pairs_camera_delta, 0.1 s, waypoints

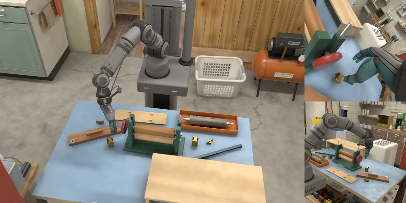R -181 114 1384, 1 73 69, 28 66 -70, 53, tips 12 7 104, 20 72 105, 5 72 106. Base. Camera 2024, 0 -73 -68

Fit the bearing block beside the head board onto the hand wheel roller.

position x=-20 y=+49 z=+44 rotation rx=-0.5 ry=-2.2 rz=-2.1 grip=+1 thumb thumb_x=+0 thumb_y=+0 thumb_z=+0 middle middle_x=+0 middle_y=+0 middle_z=+0 | base forward=+0 left=+0 turn_left=+0.0
